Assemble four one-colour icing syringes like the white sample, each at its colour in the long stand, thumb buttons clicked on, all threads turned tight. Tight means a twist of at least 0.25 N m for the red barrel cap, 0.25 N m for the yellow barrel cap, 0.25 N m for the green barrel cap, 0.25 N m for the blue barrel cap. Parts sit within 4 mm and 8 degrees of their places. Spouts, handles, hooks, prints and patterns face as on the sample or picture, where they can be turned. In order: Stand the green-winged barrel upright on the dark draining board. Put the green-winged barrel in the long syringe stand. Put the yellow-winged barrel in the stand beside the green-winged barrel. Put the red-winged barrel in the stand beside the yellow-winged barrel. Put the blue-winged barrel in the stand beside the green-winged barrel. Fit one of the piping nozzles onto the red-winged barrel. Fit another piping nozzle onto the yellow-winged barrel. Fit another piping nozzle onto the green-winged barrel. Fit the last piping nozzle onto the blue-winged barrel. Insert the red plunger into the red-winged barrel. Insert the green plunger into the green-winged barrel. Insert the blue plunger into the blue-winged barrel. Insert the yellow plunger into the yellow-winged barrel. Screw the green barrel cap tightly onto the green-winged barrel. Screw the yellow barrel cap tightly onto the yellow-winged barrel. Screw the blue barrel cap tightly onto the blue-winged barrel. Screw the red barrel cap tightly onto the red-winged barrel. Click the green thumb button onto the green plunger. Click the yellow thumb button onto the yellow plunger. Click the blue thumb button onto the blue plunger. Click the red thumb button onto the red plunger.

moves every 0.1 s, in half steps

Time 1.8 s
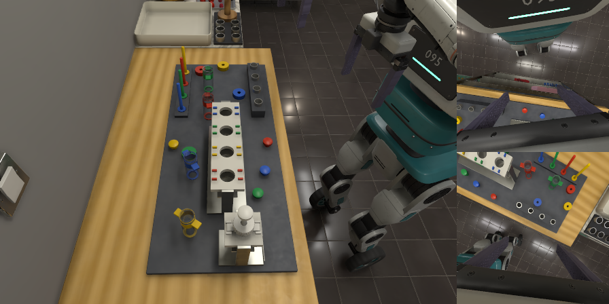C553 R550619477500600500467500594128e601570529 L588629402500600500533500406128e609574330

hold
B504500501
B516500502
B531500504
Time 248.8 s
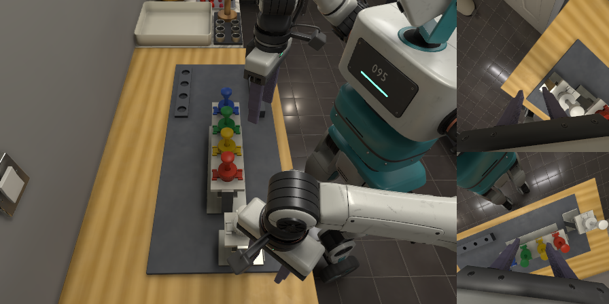C553 R522626378499600499452499412070e530563453 L521650292500600500424500565050e595581284

R518498522
hold
R500500500
hold
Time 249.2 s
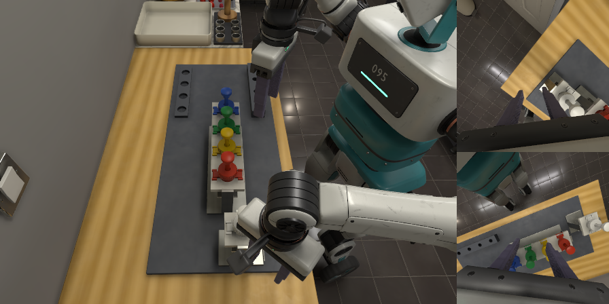C553 R524625381500600500452500412070e531562455 L521650292500600500424500565050e595581284

hold
hold
hold
hold
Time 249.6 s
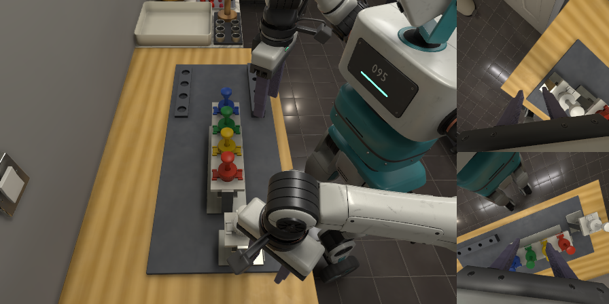C553 R524625381500600500452500412070e531562455 L521650292500600500424500565050e595581284

hold
hold
hold
hold
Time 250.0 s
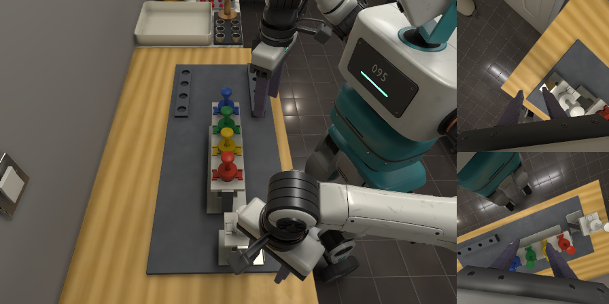C553 R524625381500600500452500412070e531562455 L521650292500600500424500565050e595581284

done
